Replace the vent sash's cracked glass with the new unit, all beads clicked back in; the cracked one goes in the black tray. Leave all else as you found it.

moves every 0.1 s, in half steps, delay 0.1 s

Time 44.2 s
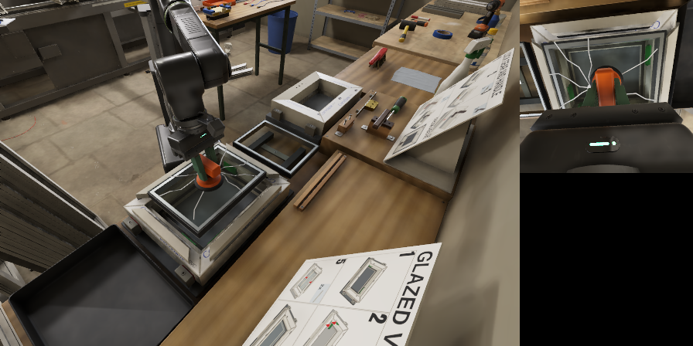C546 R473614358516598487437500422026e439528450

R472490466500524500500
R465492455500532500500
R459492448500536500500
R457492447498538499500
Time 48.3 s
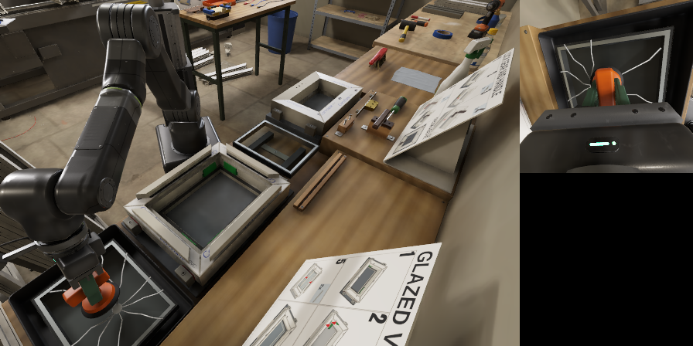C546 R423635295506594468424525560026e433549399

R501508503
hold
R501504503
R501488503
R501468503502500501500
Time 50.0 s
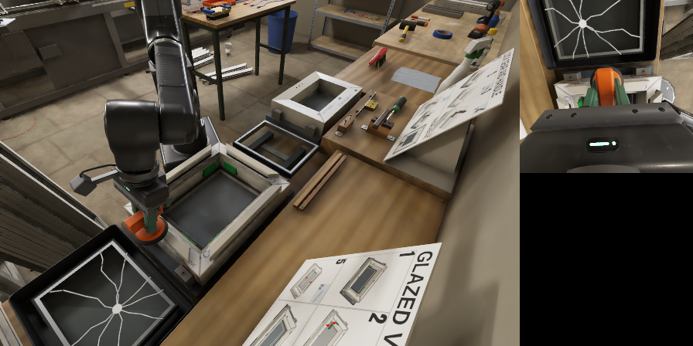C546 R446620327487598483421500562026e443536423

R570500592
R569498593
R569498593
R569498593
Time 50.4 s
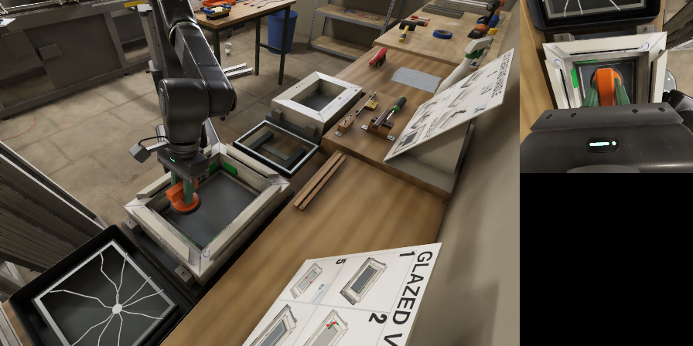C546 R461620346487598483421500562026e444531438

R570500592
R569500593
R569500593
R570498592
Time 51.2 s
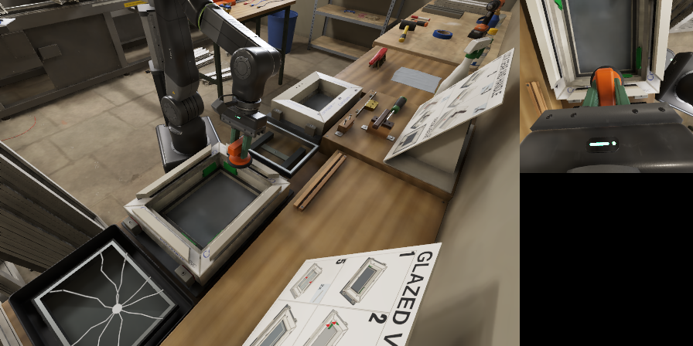C546 R491620385487598483421500562026e441527457

R570504592
R570508592
R571516590
R568520586
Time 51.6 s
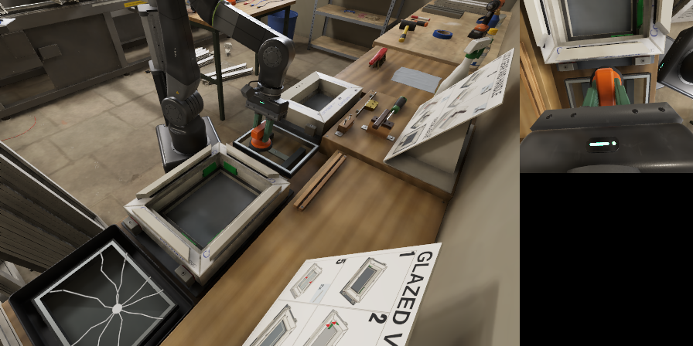C546 R506621405487598482421501562026e442527461

R555520568
R538516549
R522508527
R510502512
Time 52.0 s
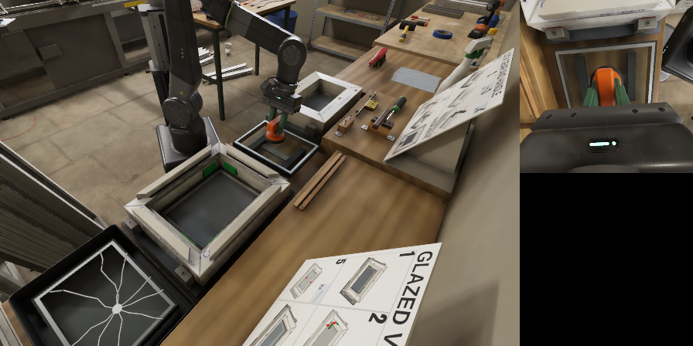C546 R516626418487598483421500562026e448528462

hold
hold
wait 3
R497498496
hold
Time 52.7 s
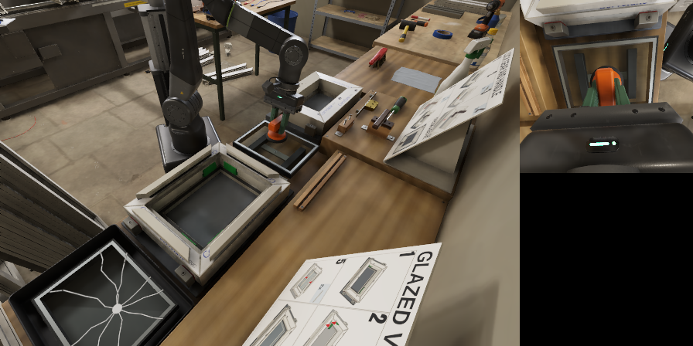C546 R517626419487598483421500562026e449528462

hold
hold
R500512500
R499526502
R499530502
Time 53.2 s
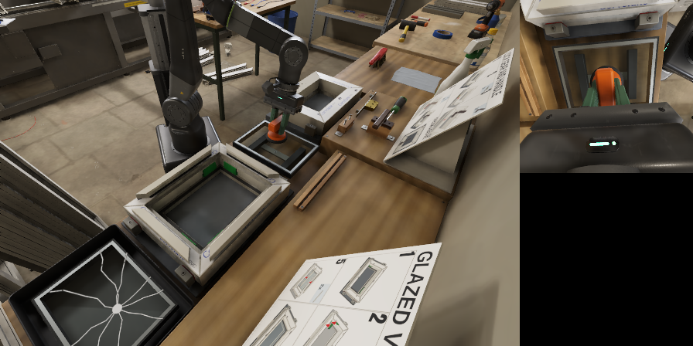C546 R517627418487598483421500562026e449528462

R500524500
R498520499
R496516498
R498508499
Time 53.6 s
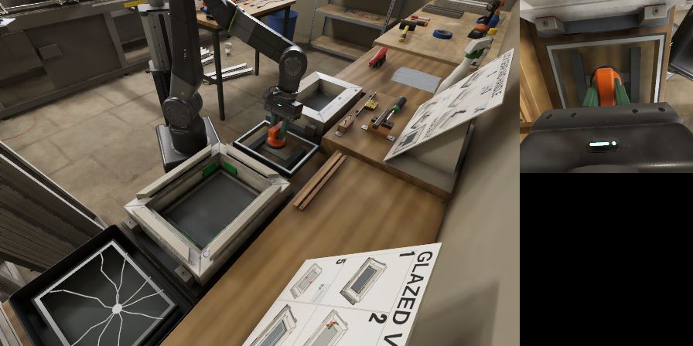C546 R517633418487598483421500562026e452529461

hold
hold
hold
R498498499
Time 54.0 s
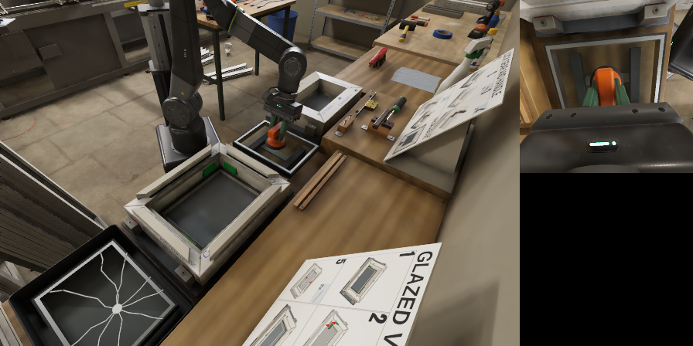C546 R517633419487598484421500562026e452529461

R498486499
R498464499
R498438499
R498426499
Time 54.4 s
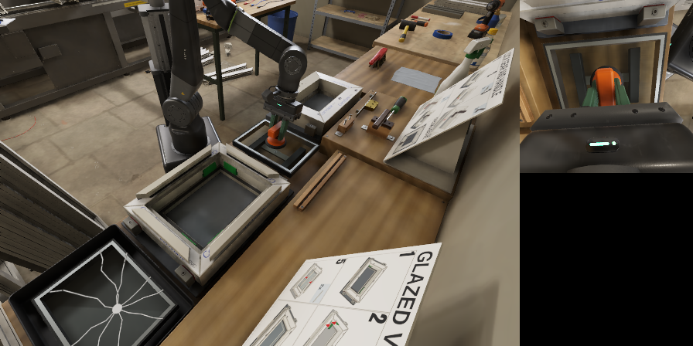C546 R517631418487598483421500562026e451529461

R500422500
R499436502
R499458502
R497480501
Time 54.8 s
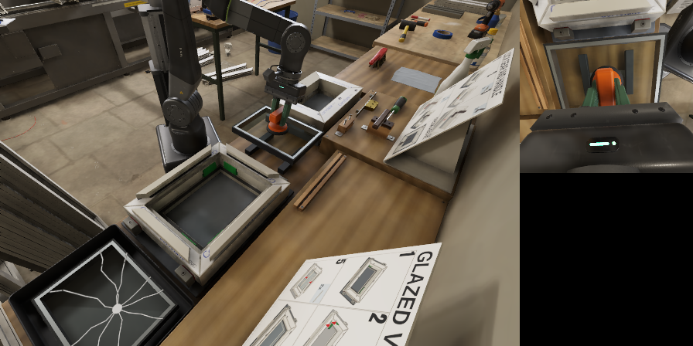C546 R517617418487598483421500562026e445528463

hold
hold
hold
R497488496500498500500
R493484492500494500500
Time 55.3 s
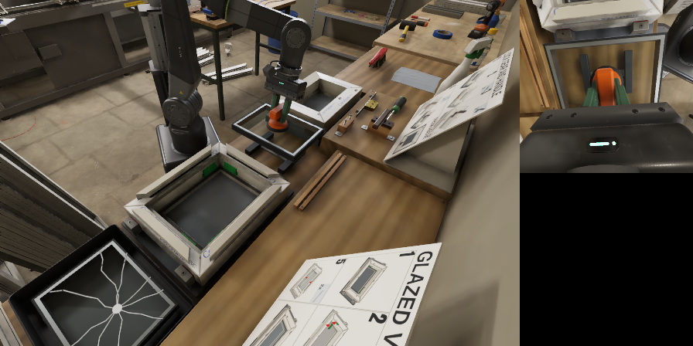C546 R517615418487598483421500562026e444527463

R485484481501486498500
R475490469501478498500
R467492459500472500500
R464492452499466502500
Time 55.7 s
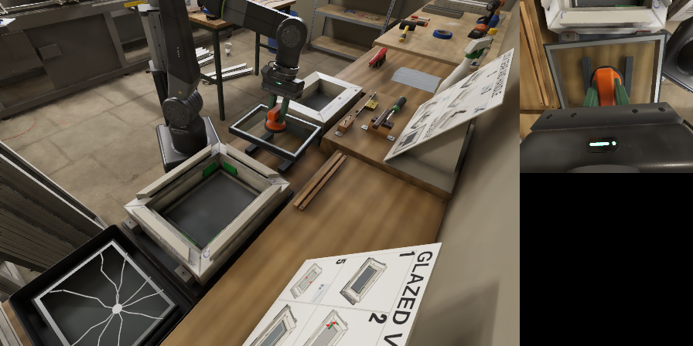C546 R514614414490598483415500553026e442527463

R463492450500464500500
R463492450500464500500
R460492451500464500500
R462492451500464500500
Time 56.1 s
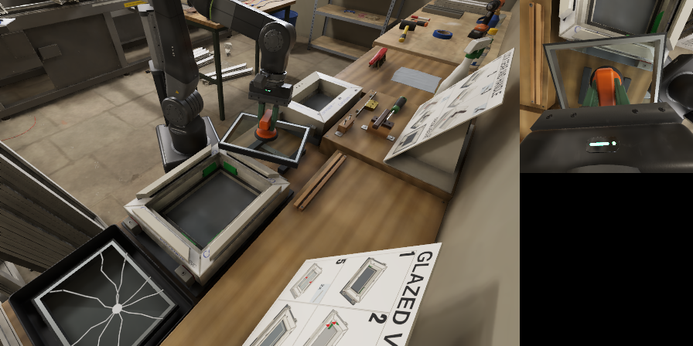C546 R507614404494598480404500529026e437527463

R462492451500464500500
R463494450500464500500
R463492450500466500500
R464492452500466500500
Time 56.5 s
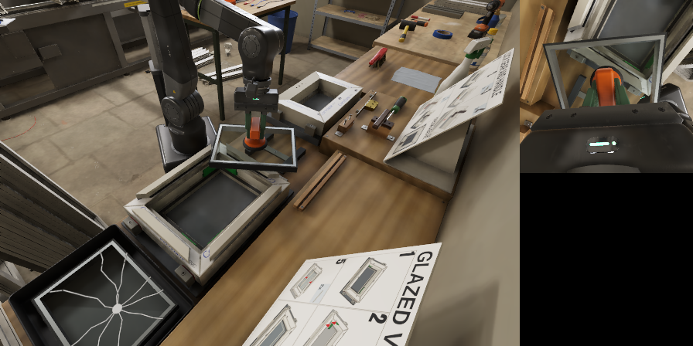C546 R499614393500598480400500501026e434527464

R464492452500464500500
R464492452500464500500
R462492451500464500500
R462492451500464500500
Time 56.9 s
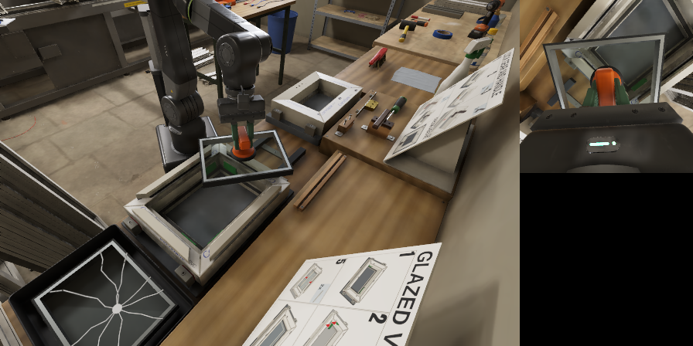C546 R491614382506598481403501474026e434527463

R462492451499464502500
R464492452497464501500
R464492452498464499500
R463492454500466500500
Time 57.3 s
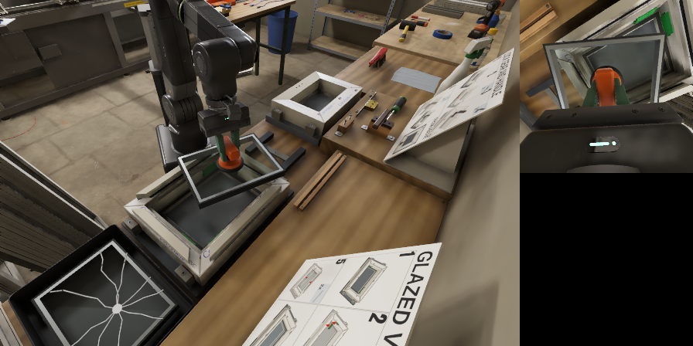C546 R484614371511598483415500448026e436527459

R463492454500466500500
R465494458500466500500
R472502466499474502500
R480512477499482502500
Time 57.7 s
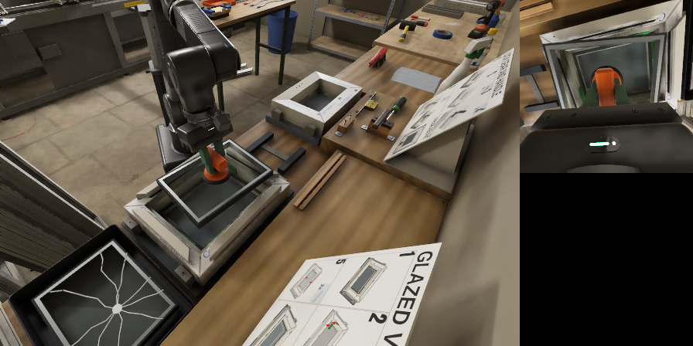C546 R476614361516598487431501427026e438528453

R488528489500490500500
R493538496
R498534504500500500500
R500520504
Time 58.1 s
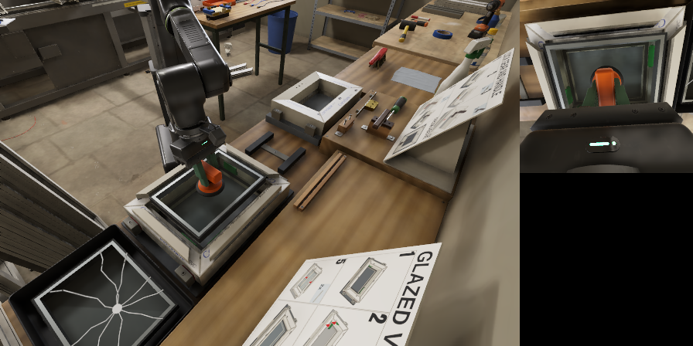C546 R473621357517598488438501421026e440529447

R498510504
R498508504
R499502502
hold
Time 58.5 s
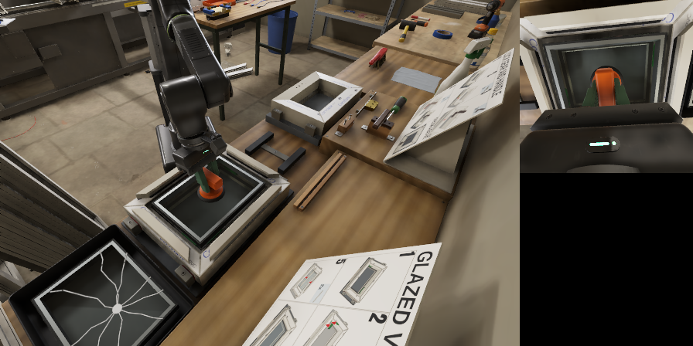C546 R473625358516598488438501421026e441529446

hold
R498504504
R498516504
R499522502
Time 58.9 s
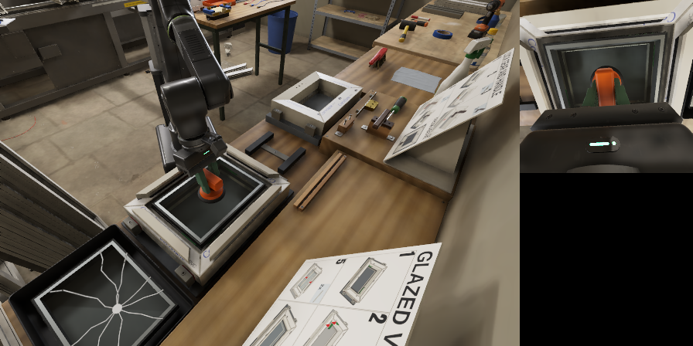C546 R473627358517598488438501421026e441529445

R499518502
R499508502
hold
hold
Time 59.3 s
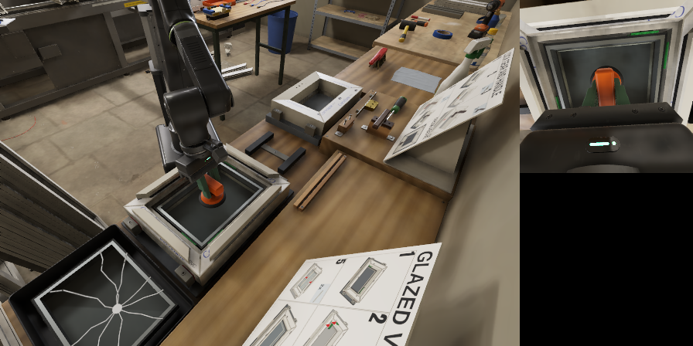C546 R473631358516598488438500421026e442529444

R501498503493500505500
R502498505485500512500
R502496505481500515500
R502496505478500516500
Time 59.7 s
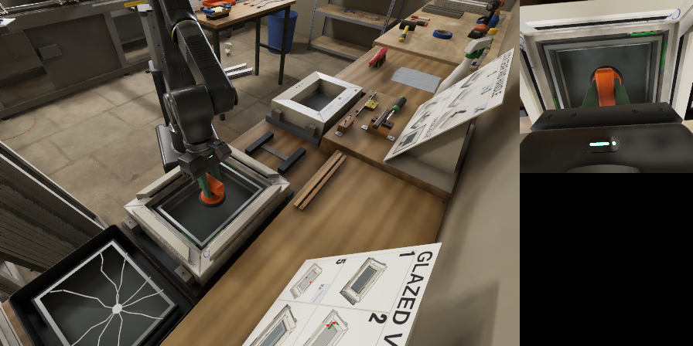C546 R474631358512598482438493422026e442529445

R502498505478500516500
R502500505480500517500
R502502505485500512500
hold
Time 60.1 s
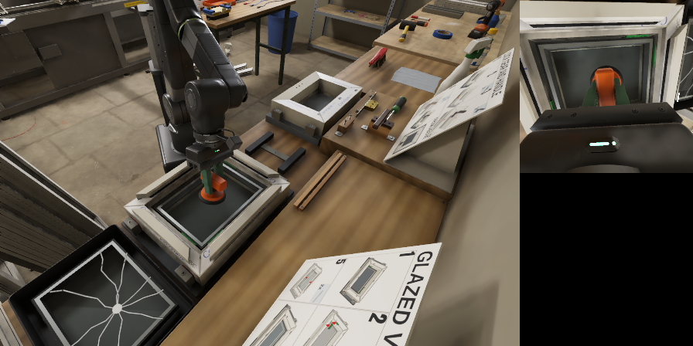C546 R474629359501595469440476424026e442528450

hold
hold
R499490502502500501500
R499472502505500498500
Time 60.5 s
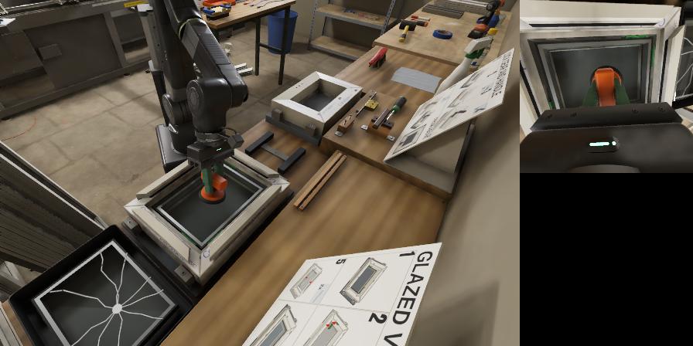C546 R474629359501595468440475424026e441528451

R500462504512500490500
R504468506522500484500
R512472506525502481500
R528474507522506482500
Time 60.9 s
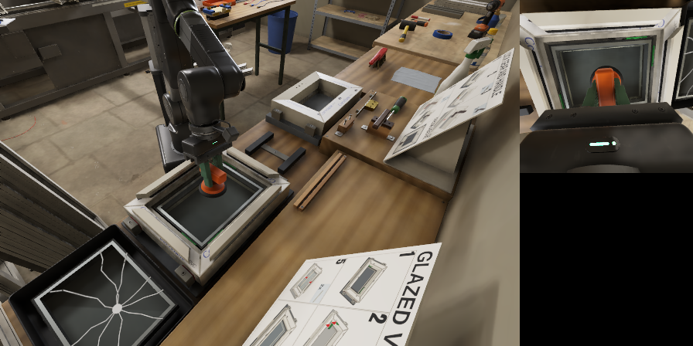C546 R475623360507597476439485422026e440528452

R555480510513512488500
R584490511505518494500
R602498511504524497500
R610500509501526498500
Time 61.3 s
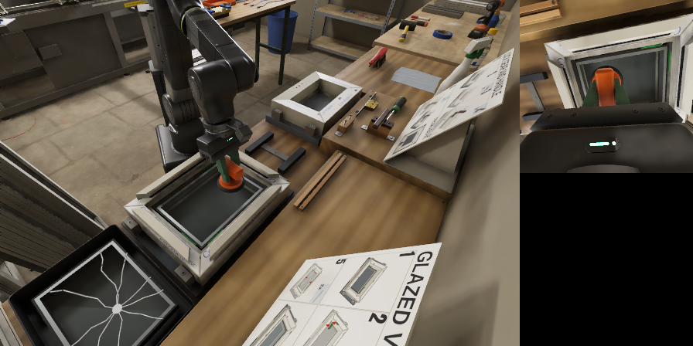C546 R489619361514598485430500429026e443529449

R614502511500528500500
R614502511498528499500
R612500501499528497500
R609500488501528498500
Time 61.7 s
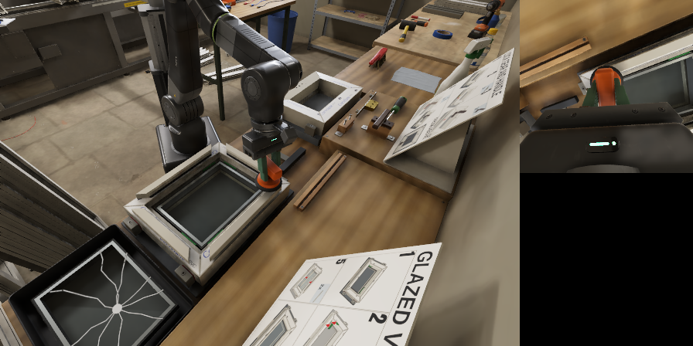C546 R513620363511598483417499445026e453531444

R607500471500528500500
R602500458498530499500
R596498443499530497500
R588498433499530497500
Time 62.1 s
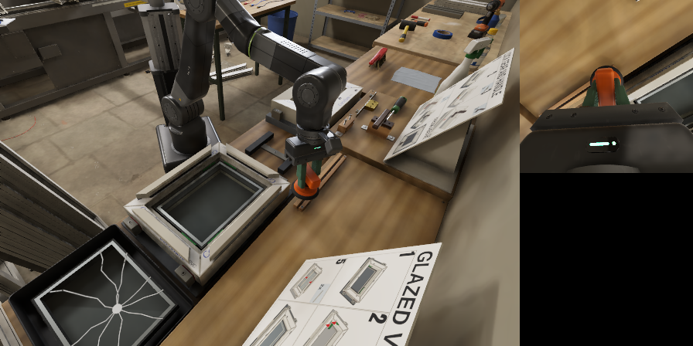C546 R536620356507598481407500464026e470539435

R585498429500528500500
R584500433500528500500
R575506441498526499500
R558516451498520499500
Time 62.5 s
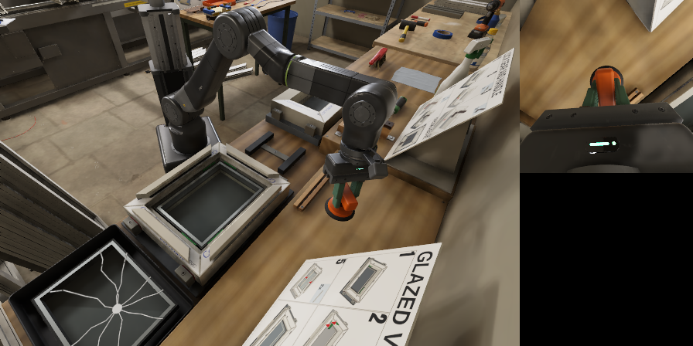C546 R555621341502598481401499485026e489555422

R535536471498512499500
R514554487
R501546498
R497526501499500497500
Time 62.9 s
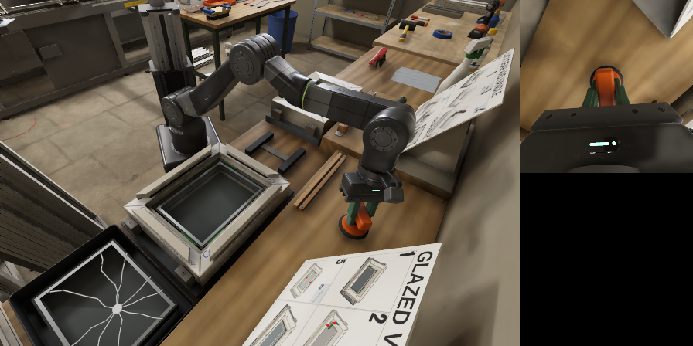C546 R561629335501598480400499493026e498567415

R497512501
R497504501500500500530
hold
hold
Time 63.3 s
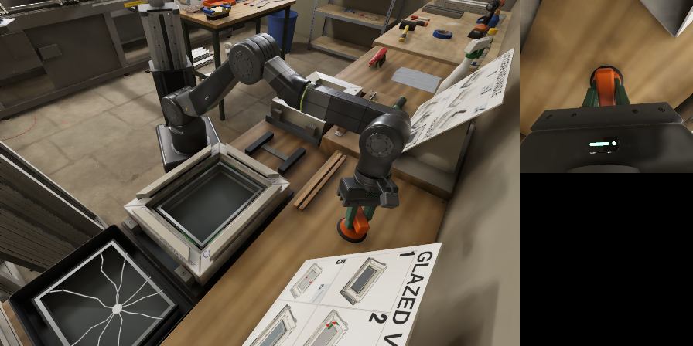C546 R561632335501598480400500493026e498567415

hold
R497500501
hold
hold
hold
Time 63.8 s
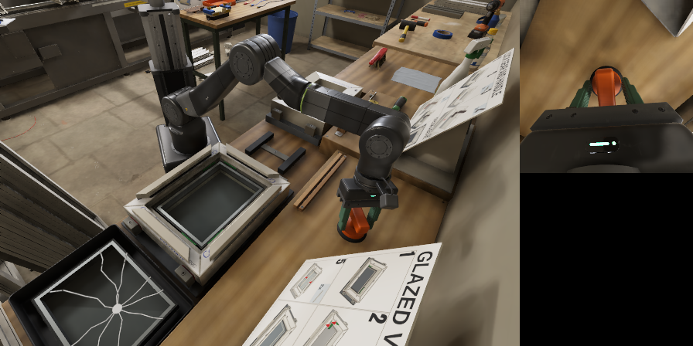C546 R561633335501598480400500493056e498567415

hold
hold
R496496503
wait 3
R497476505
R496450512
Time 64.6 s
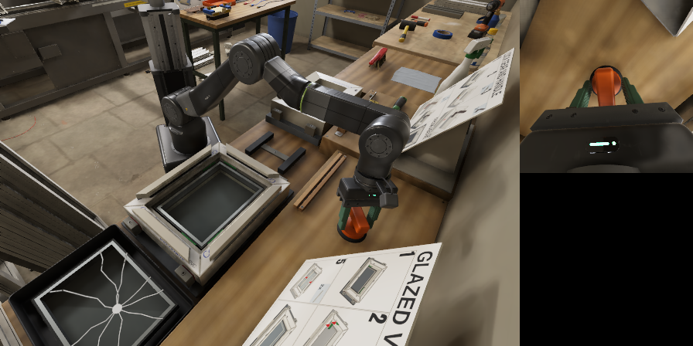C546 R561633335501598480400500493056e498567415

R493430519
R486428522
R465450534
R438476547
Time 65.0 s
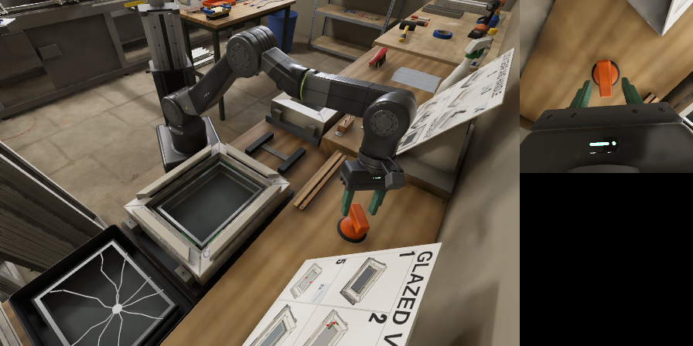C546 R560621339501598479400500493056e496563418

R416490558
R407494565
R405498568500498500500
R405500568502496501500
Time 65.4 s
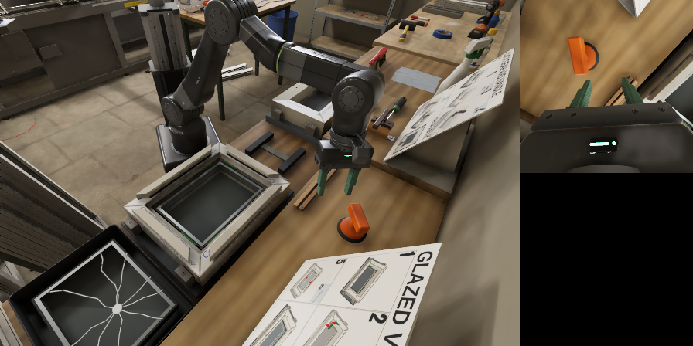C546 R545617350501598479400500493056e481547429

R405500568504490502500
R406502566506482505486
R417502561508472506500
R432504555510466507500
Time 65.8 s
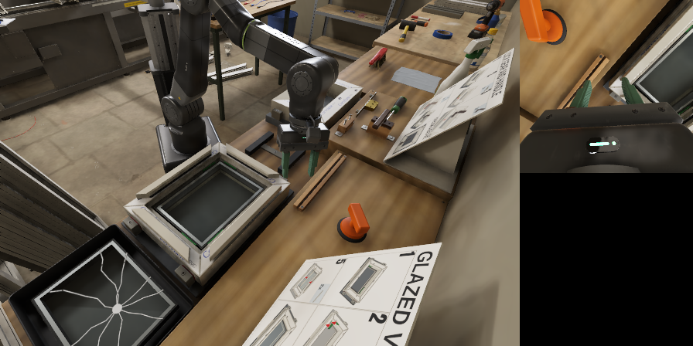C546 R525618365502598481401499485056e464535441

R442504547510462507500
R450506542510462507500
R451506540510462507500
R451506540509462505500
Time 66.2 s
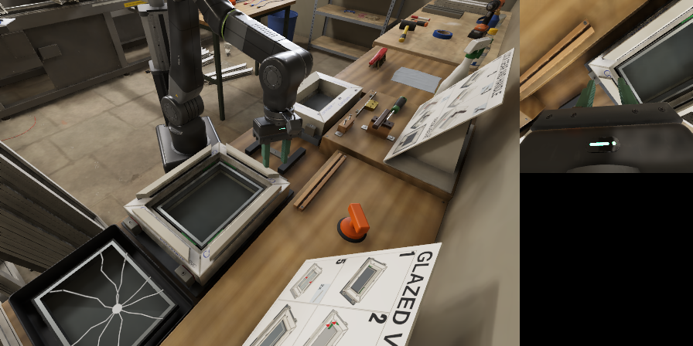C546 R512619375501599488409496459042e454531448

R451504540509462505500
R452504541509464505500
R453506539510464503500
R457508536510466503500
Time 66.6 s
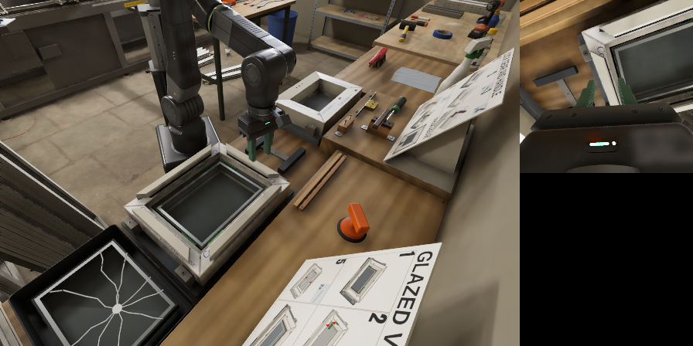C546 R502621384500600495424497435042e447529453

R469516527508476502500
R481524515504486502500
R493518505
R497506501
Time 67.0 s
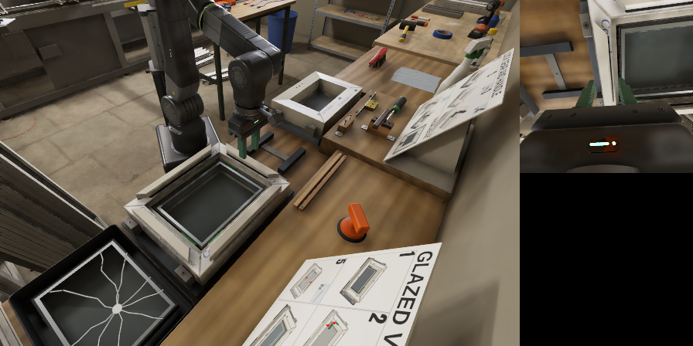C546 R495624389500600500437500422042e443528455

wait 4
R500500500
hold
hold
R500500500
hold
hold
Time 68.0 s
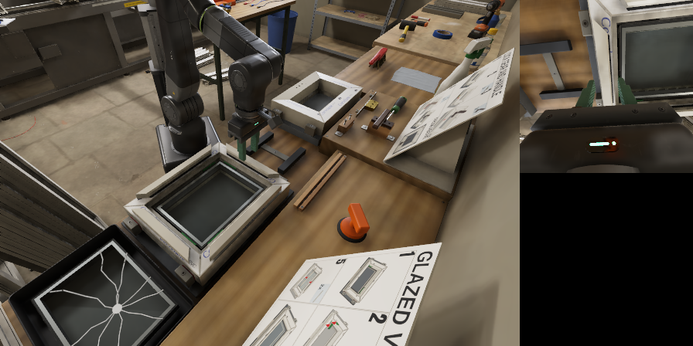C546 R495625389499600500438500422042e443528455

R499514502
R499528502
R499530502
R499524502
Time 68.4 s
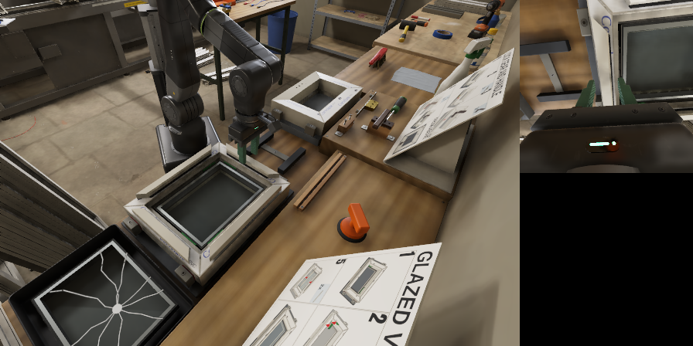C546 R496628389499600500438500422042e445528454

R497514501
hold
hold
R500498500501500498460
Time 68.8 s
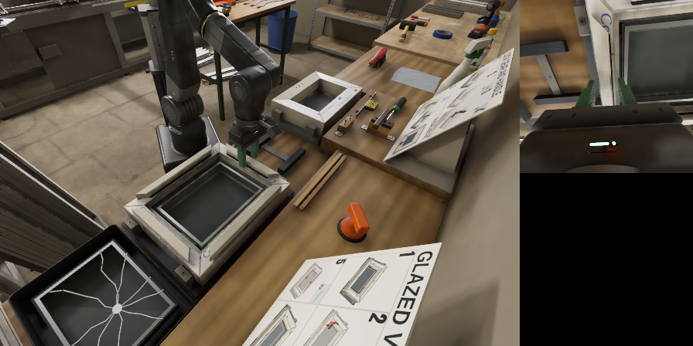C546 R495632389499600500438500422042e446528453

R500498500501500498460
R499500502500500500460
R499500502500500500462
hold
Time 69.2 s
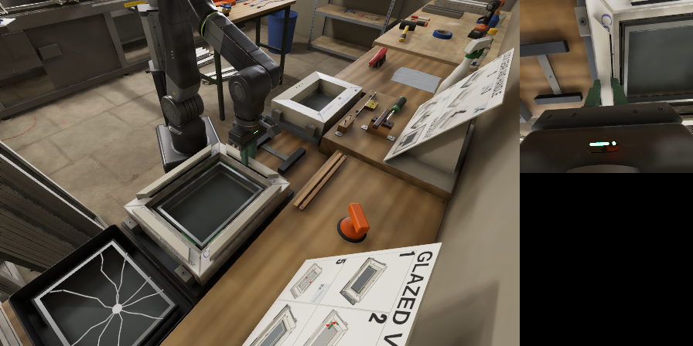C546 R496632389500600500438500422022e446528453

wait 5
R492494489
R486490479
R479492471
R474498467
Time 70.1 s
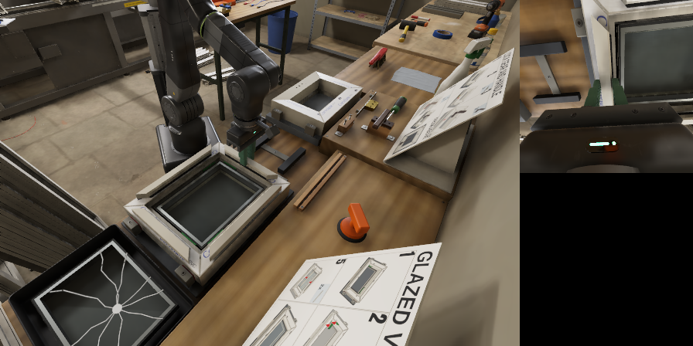C546 R494631387500600500438500422021e445528453

R483504476496500498500
R494506490494500495500
R496504503
R495502506
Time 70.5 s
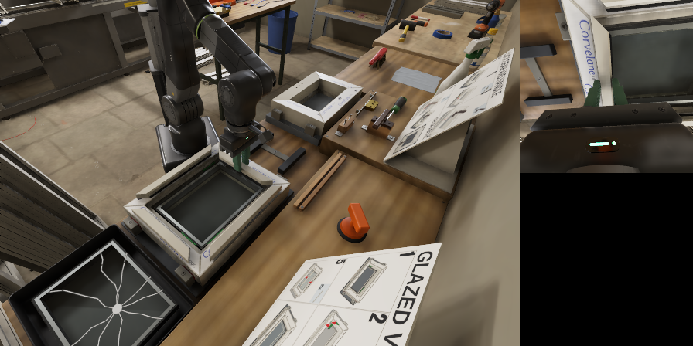C546 R491631382502600499438500422021e445529451

R495504504503500504500
R496508503504500505500
R501508503504500505500
R503506504
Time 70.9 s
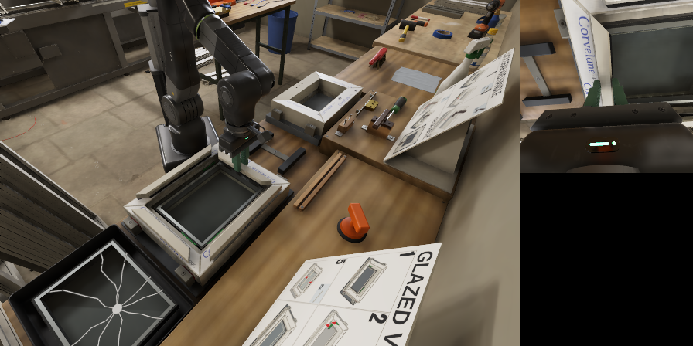C546 R490633383501600499438500422021e446529451

R503510504
R501516503
R499518502
R499522502
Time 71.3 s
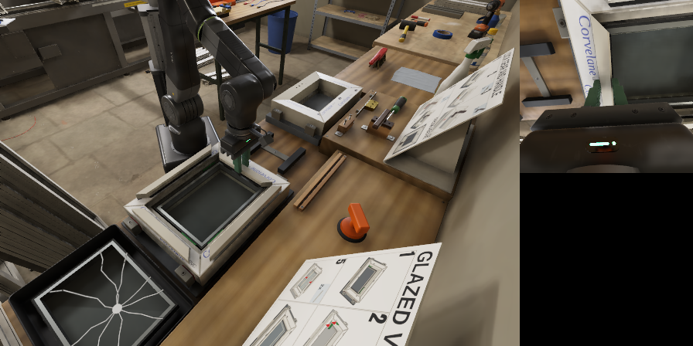C546 R491634383500600500438500422021e447529450

R499524502
hold
hold
R499508502
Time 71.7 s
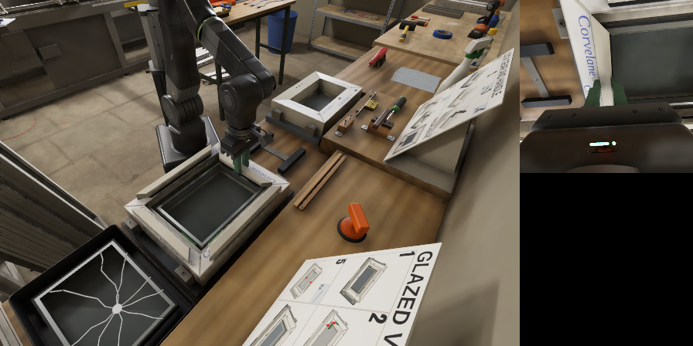C546 R491634383500600499438500422021e447529450

R499498502
R499496502
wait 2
R499496502500500500521
hold
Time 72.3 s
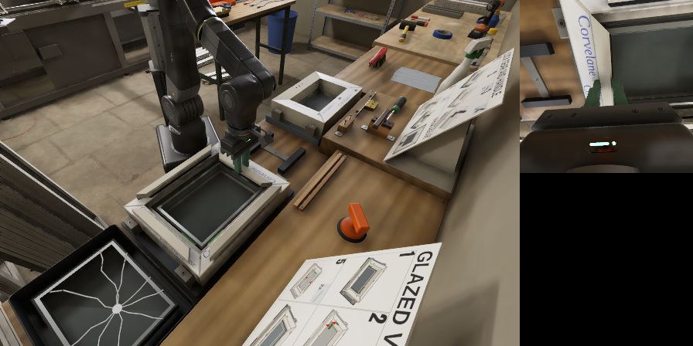C546 R491634383500600500438500422021e447529450

hold
hold
R499498502
hold
